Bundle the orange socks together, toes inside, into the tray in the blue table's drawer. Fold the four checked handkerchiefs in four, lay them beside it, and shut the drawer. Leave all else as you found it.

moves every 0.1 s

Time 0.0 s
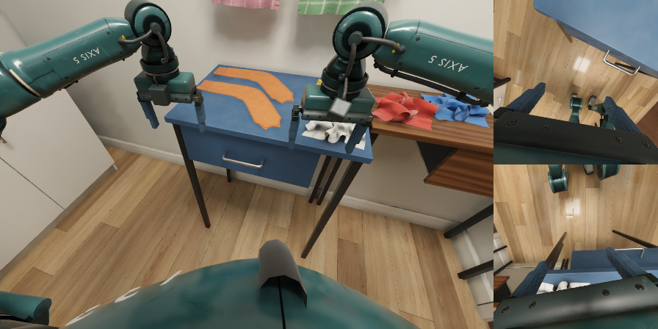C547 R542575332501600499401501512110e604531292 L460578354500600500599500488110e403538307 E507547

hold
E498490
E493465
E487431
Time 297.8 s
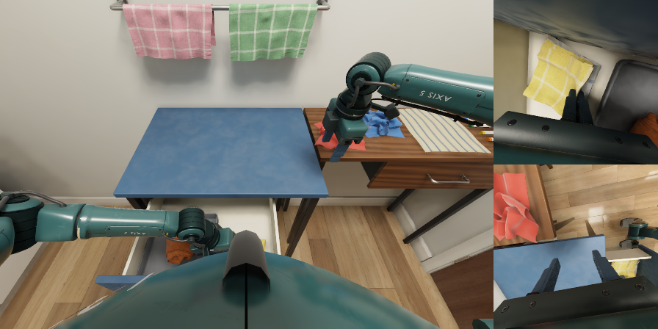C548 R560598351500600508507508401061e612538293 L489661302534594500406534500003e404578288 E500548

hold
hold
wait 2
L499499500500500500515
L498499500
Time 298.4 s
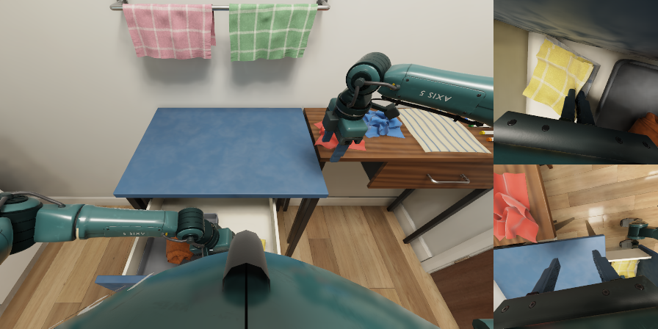C548 R560598351500600508507508401061e612538293 L488661302534594500406534500010e404578288 E500548

L497498501
L496497501
L496497500
L497499500
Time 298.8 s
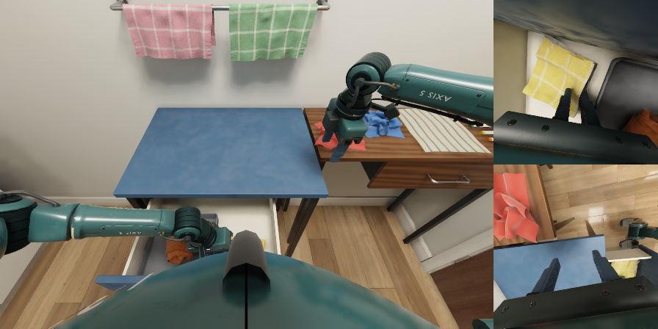C548 R560598351500600508507508401061e612538293 L487660302534594500406534500018e402577287 E500548

L498500500
hold
hold
hold
L498497500500500501500
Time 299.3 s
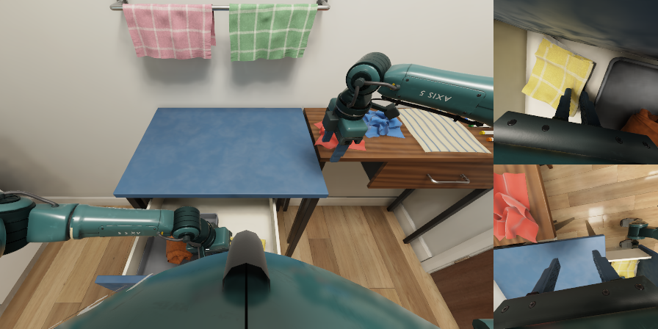C548 R560598351500600508507508401061e612538293 L486660302534594500406534500018e402577287 E500548

L495494500500500502500
L491489500500500503500e495490503
L490485500500500505500
L492480500500500507500
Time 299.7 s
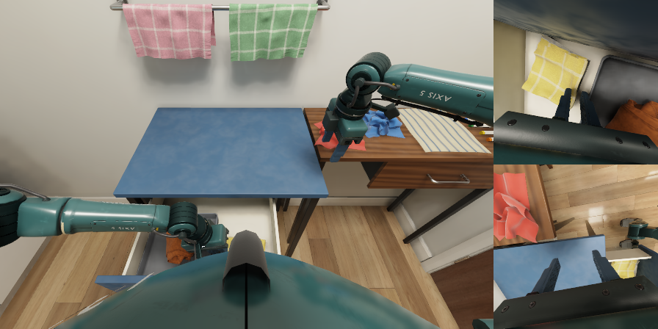C548 R560598351500600508507508401061e612538293 L483655302529596500404529500018e400573288 E500548

L497477500500500508500
L500474500500500509500
L501473499500500510500
L502472499500500510500
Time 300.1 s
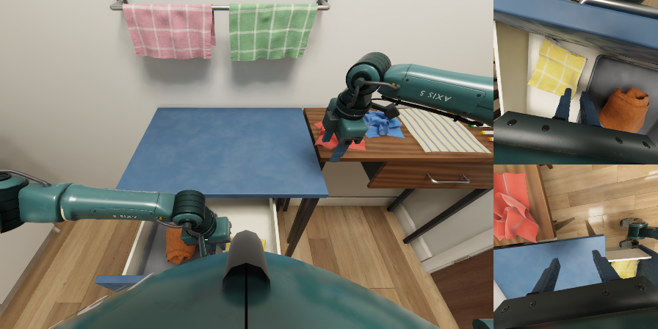C548 R560598351500600508507508401061e612538293 L483644302516599500401516500018e402569292 E500548

L502473500500500510500
L503475500500500509500e517486517
L504478500500500508500
L504483500499500507500
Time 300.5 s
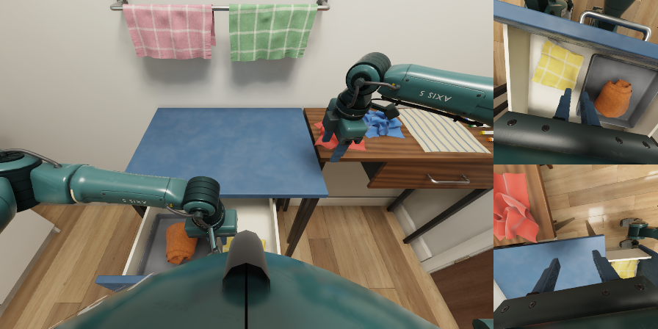C548 R560598351500600508507508401061e612538293 L484634302503600500400503500018e408564299 E500548

L503489500499500505500
L501495500
hold
hold
R499497500501500500489 L499495500500500500532
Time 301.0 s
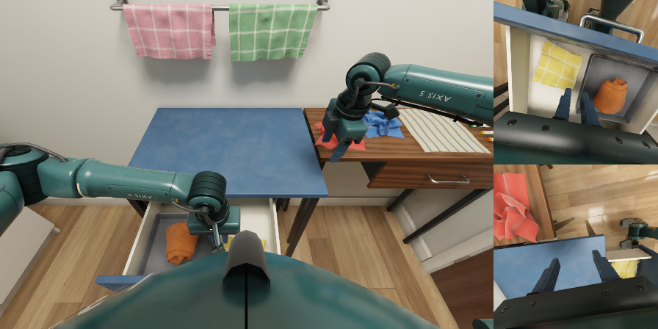C548 R560598351500600508507508401061e612538293 L485632302500600500400500500018e411563301 E500548

R497494500 L499489500
R495490500501500500500 L498481500
R494488500502500500500 L498475500
R493484500503500500500 L497468501
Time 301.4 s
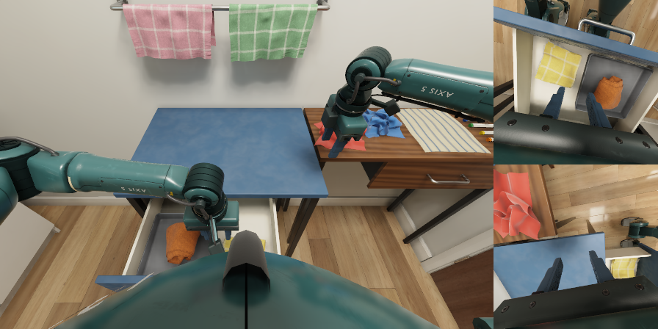C548 R558595351500599510507510401050e612536293 L484625302500600500400500500046e410559301 E500548

R492482500503500500500 L496463502
R490482500503500500500 L494462502
R490483500503500500500 L494463503
R491484501504500500500 L494464505501499500500
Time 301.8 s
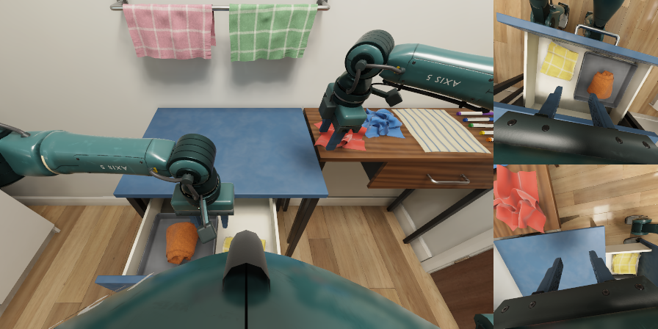C548 R554587351500599515507515401050e611534294 L482610303500600500400500500050e407552302 E500548

R491485501504500500500 L494464507503498500500
R491485501504500500500 L493464510504495500500e492478499
R491485502505500500500 L492465513505494500500e493477498
R491486502505500500500 L491466517506492500500
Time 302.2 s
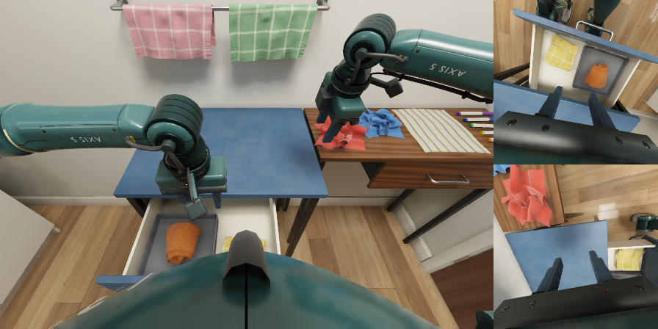C548 R550581351500598521507521402050e610531295 L479595308500600506400501494050e404543301 E500548

R491486502505500500500 L491467519507490499500
R491487502506500500500 L491467521508489499500
R491487503506500500500 L490468523509488498500
R492490502506500500500 L490471522509488498500
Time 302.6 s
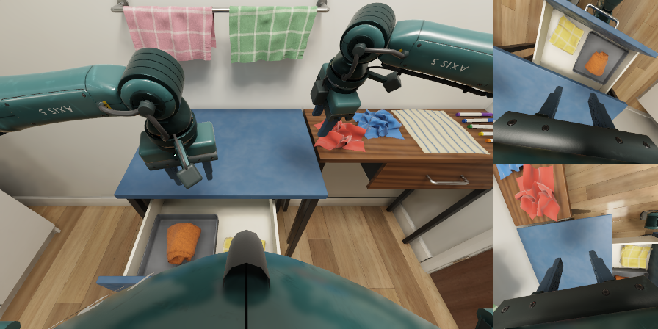C548 R547576352500596529507529404050e609529295 L475582316500599517402504479050e401537300 E500548

R493492503505500500500 L491476520508490498500
R495494502504500500500 L494483515506492499500
R496496501 L496489510504495499500
R498498501501500500500 L498495505
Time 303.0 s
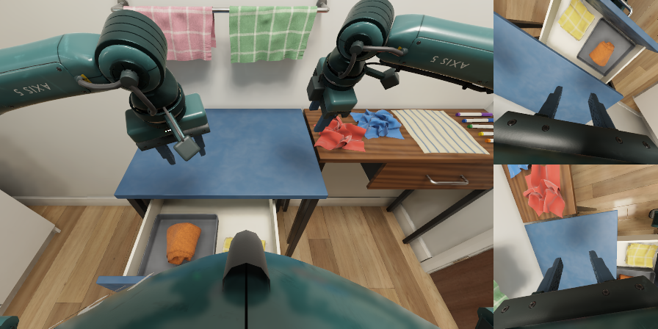C548 R544574353501594534507534406050e608528296 L472574323500597526406509468050e399533298 E500548

hold
L500500500500500500500
L501500500
hold
B500495500
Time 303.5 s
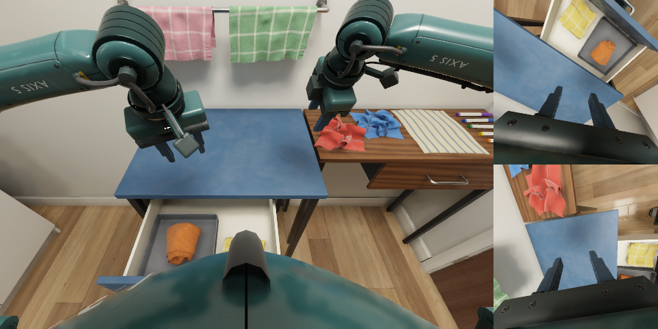C548 R544574353501594535507534406050e608528296 L472574323500597526406509467050e399533298 E500548

B500487500
L501500500 B500478500
B500473500
B500471500
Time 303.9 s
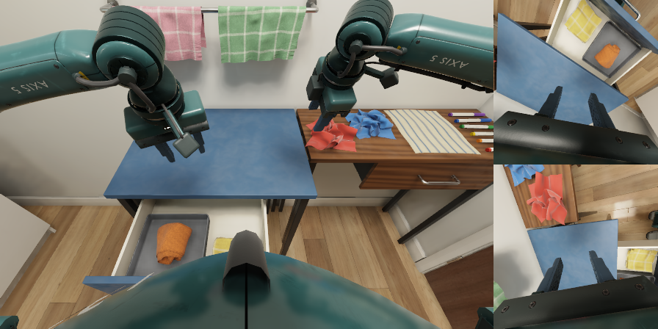C548 R544574353501594535507534406050e606528296 L472574323500597526406509467050e397533298 E500548

B500474500
B500480500
B500489500
hold
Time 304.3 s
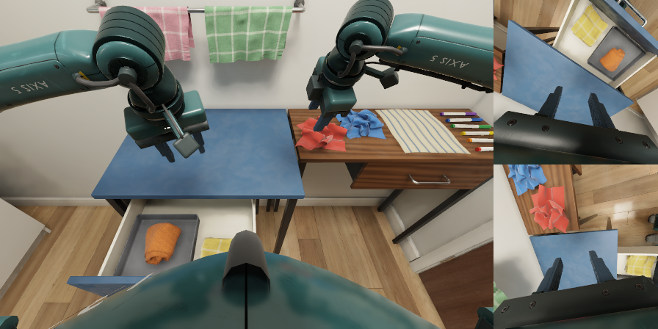C548 R544574353500594535507534406050e607528296 L472574323500597526406509467050e398533298 E500548

hold
hold
hold
hold
R500501500 L500501500
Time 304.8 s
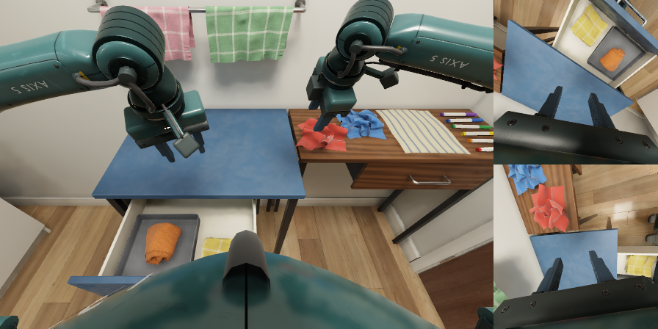C548 R544574353501594535507534406050e608528296 L472574323500597526406509467050e399533298 E500548

R500505500e500505500 L500505500e500505500
R500513500e500513500 L500513500e500513500
R500521500e500520500 L500521500e500520500
R500527500e500524500 L500527500e500524500
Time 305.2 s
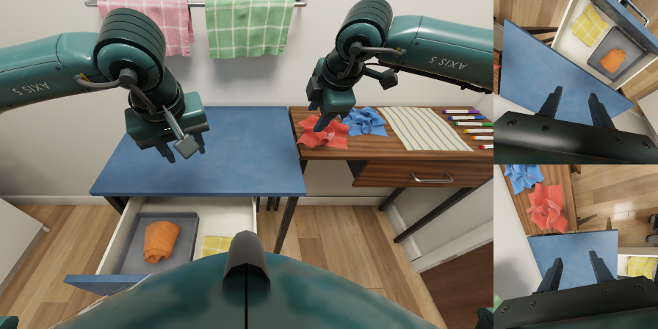C548 R544574353501594535507534406050e608529296 L472574323500597526406509467050e399533298 E500548

R500527500e500525500 L500527500e500525500
R500525500e500524500 L500525500e500525500
R500524500e500524500 L500524500e500524500
R500521500e500523500 L500521500e500522500
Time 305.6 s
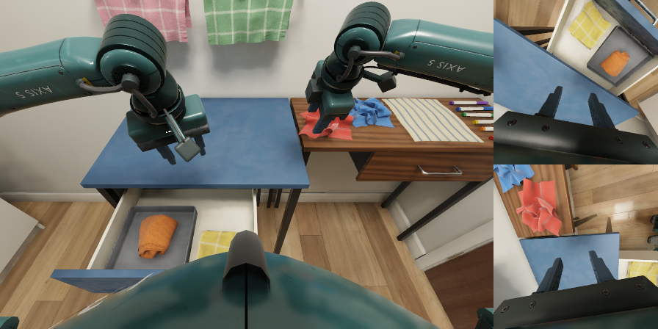C548 R544575353501594535507534406050e608529296 L472575323500597526406509467050e399534298 E500548

R500515500e500519500 L500515500e500518500
Le500509500
L500501500
hold
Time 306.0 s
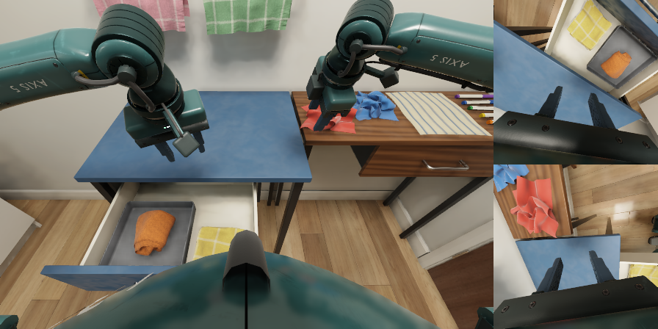C548 R544573353501594535507534406050e608528296 L472573323500597526406509467050e399533298 E500548

hold
hold
R495501509501496504500 L507500511499499494500
R490500517502492508500 L515500523498498489500
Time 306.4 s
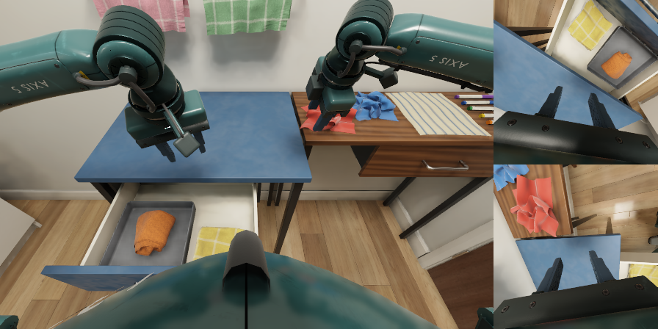C548 R543574355498594535508535407050e608529296 L473574325503597526406511467050e399533298 E500548

R488500522503491510500 L517499530498497486500
R489499522503491510500 L517498529499498486500
R489497522504491509500 L515496530500497485500
R489496523506492509500 L514496531500497485500
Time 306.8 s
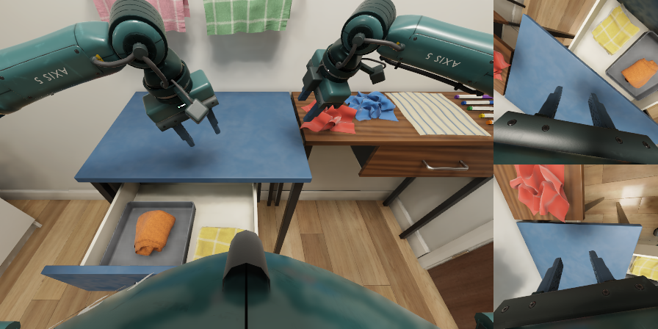C548 R539573364480591537515540410050e607533297 L480573337521595524412529463050e400537299 E500548

R490495522507493509500 L511495532501497486500
R491495522507493509500 L510494533502497486500
R491494522508493509500 L509494533503497486500
R492493523509493508500 L508493533504497487500
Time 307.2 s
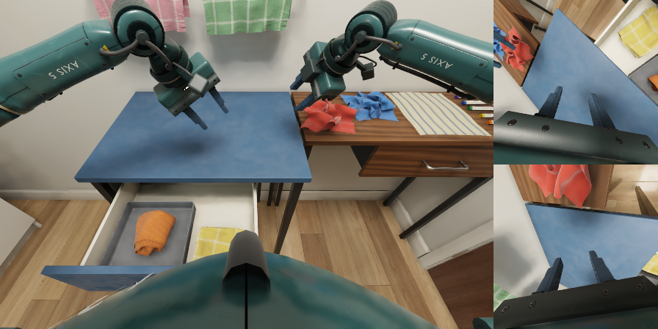C548 R535571373465583543518552416050e607536297 L484571351539588527421547460050e401542299 E500548

R493492523509494508500 L506493533505496487500
R494492522509495508500 L504492533505496487500
R494491521510495507500 L502492533505496488500
R495490521511496507500 L501490533506496488500
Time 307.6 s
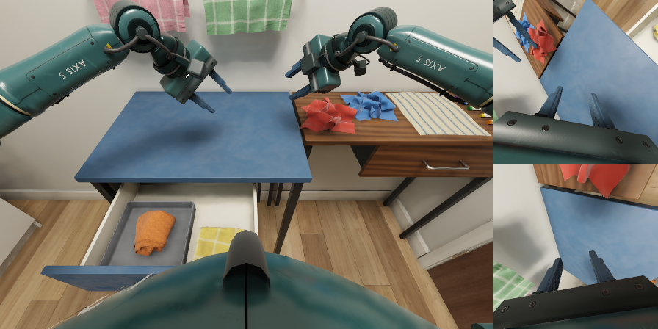C548 R532568383452572550518564426050e606540298 L486567365552578535433563460050e402545300 E500548

R496489521512497507500 L499490532507496488500
R496489521512497506500 L498490532508496489500
R496488520512497506500 L497490531508495489500
R497489519512498506500 L496490530508495490500
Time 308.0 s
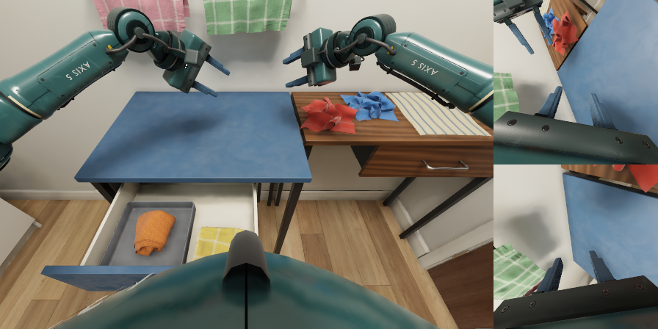C548 R530563391444558559515577438050e604543299 L485563378561564546447577463050e403549300 E500548

R499488518512499505500 L494489529509495490500
R499488517512499505500 L494489528509495491500
R499487517513499505500 L493489527509495491500
R499488516513500504500e497506501 L493489526510495491500
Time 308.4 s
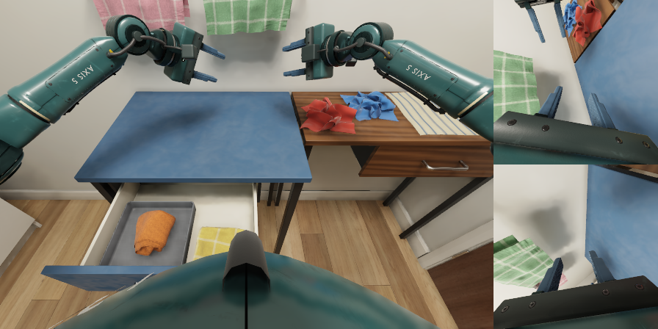C548 R529558399439542567510588453050e603547300 L483559390565549558461587471050e405552300 E500548

R499487515513501504500e497505501 L492489524510495492500
R499487513513501504500e497506501 L492488522510495492500
R500488512512501504500 L492488521510495493500
R500488512512502504500 L492489520510495493500
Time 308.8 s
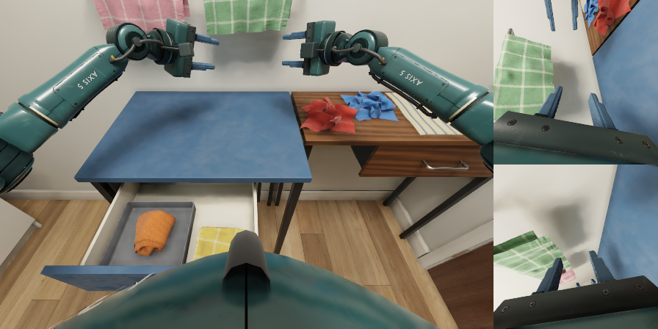C548 R529553405438526574505595470050e601549300 L480554400566532568473594481050e406555301 E500548

R499487510512502504500 L493489517510495494500
R499488508512502503500 L493489515511495494500
R499488507512503503500 L494488513511495494500
R499488506512504503500 L494489512510495494500
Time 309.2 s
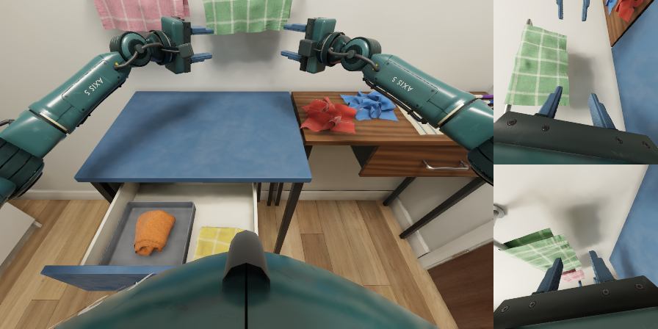C548 R529547408440510579499599487050e599552301 L477549406563516576482598495050e408559301 E500548

R498489505512504503500 L496489509510495494500e502504500
R497489504511503503500 L497490507510495494500
R498490503510504503500 L498491506510495495500
R499491503510505503500 L498491505509495495500
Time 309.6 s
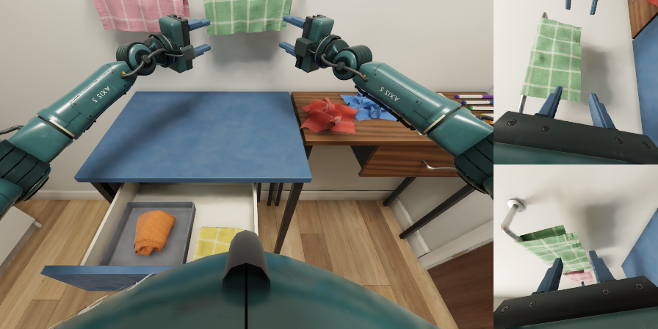C548 R528543410444494582495600504050e596558301 L475545410558499582490599508050e409561300 E500548

R500494503510506503500 L499492505509495495500
R500493503510506503500 L499493504509494495500
R500496502508506503500 L500494503508494495500
R501496502508507503500 L501496502507494494500
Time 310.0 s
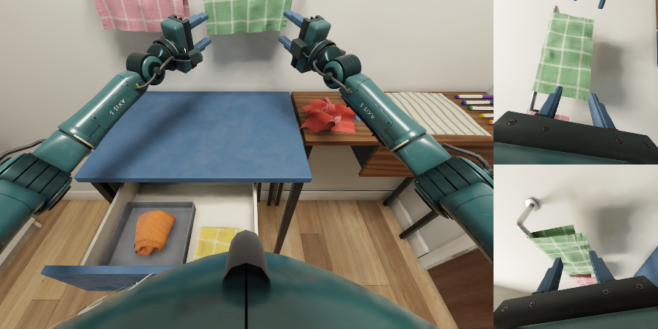C548 R527540411451481585492598517050e587571300 L475542411551485585496598520050e415569300 E500548

R500498501507508503500 L501497502507493494500
R500500501507508503500 L501500502507493495500
R501501500506508502500 L501501501506492496500
R501502500506509502500 L501502500506492495500
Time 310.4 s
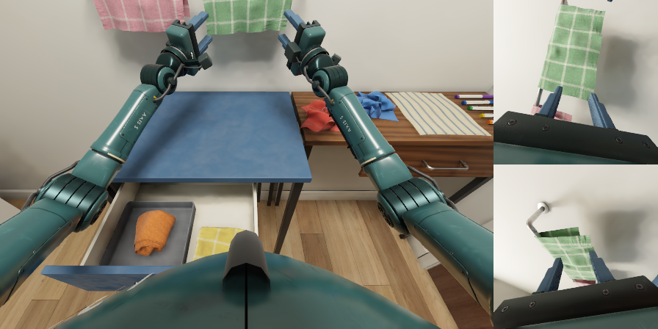C548 R528540412461471588491596528050e574582298 L476541412541473587500596529050e427580298 E500548

R501503499505509502500 L501504499505492495500
R501505499504509502500 L501505499504492495500
R501505498503509502500 L502506498503491496500
R501507497503510502500 L502508497503491496500
